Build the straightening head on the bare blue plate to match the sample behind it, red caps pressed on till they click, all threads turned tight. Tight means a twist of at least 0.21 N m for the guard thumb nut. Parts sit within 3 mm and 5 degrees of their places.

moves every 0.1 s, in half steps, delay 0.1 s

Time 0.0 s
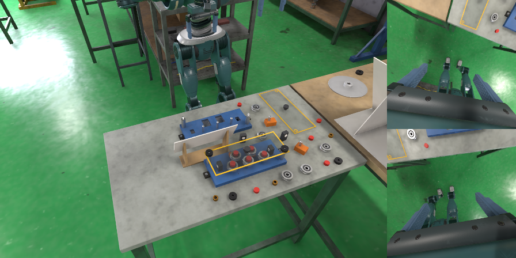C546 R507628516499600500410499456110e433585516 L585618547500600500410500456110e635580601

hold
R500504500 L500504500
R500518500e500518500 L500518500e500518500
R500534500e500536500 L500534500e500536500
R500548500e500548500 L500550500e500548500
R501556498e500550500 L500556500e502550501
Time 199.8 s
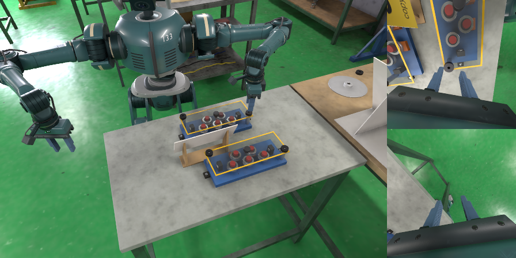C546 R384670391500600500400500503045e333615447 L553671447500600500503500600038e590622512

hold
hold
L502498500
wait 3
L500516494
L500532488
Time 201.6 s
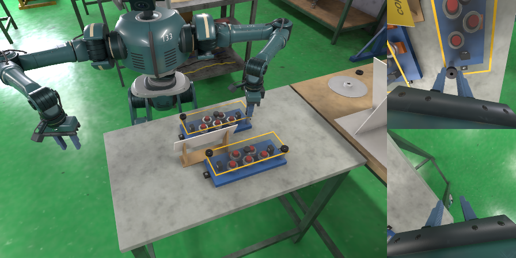C546 R390670395500600500400500496040e334615445 L553679445500600499503501600025e590623511

R595498548500472500500
R595498548500472500500e541482453
R595500548502474500500e547480449
R595500548502474500500e555478447
R593500548500472500500
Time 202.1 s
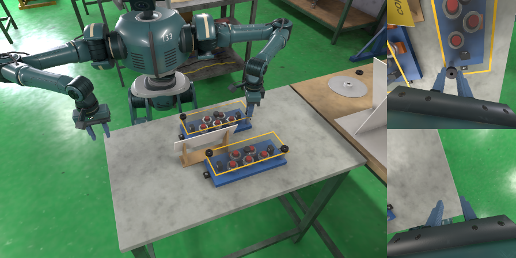C546 R417669408499600500405499470040e346611432 L553679445500600499503501600025e590623511

R595500548500472500500
R595500546502472500500
R595500546502472500500
R593500546500474500500
R595500548500474498500e597486460
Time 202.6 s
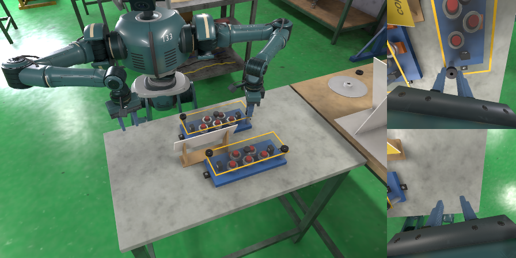C546 R441669420499600500415499447040e367608418 L553679445500600499503501600025e590623511

R595500548500472498500e599488466
R595498546500472500500e606490472
R595500546500472500500e610494480
R593500546500472500500e606496488
R593500546500472498500e604498496
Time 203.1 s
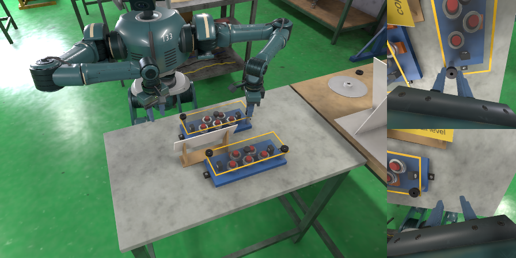C546 R464669431499600499429499430040e389605412 L553679445500600499503501600025e590623511

R593500546500474498500e606500504
R583508541500476500500e594504508
R567516533500480500500
R538518517
R514516506
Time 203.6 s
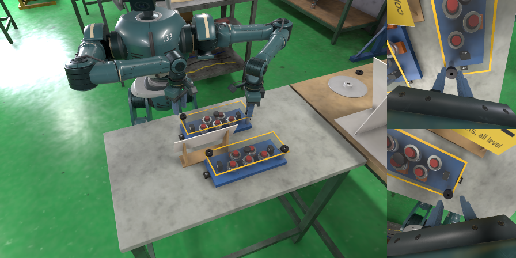C546 R485671442499600499445499416040e417606413 L553679445500600499503501600025e590623511

R502510500
R500506500
hold
hold
hold
hold
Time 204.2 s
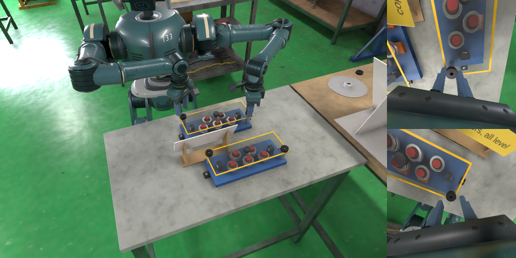C546 R485673442500600499445499416040e417607413 L553679445500600499503501600025e590623511

hold
R502500498
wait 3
R502514500
R504528500
R502536498502500500500
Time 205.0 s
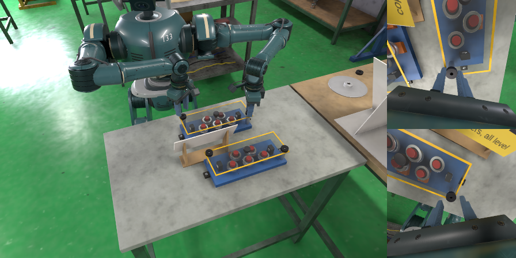C546 R485674442500600499445499416040e417608413 L553679445500600499503501600025e590623511

R500532498502500500480
R500522498
hold
hold
R500504500500544500500 L500504500502546500500
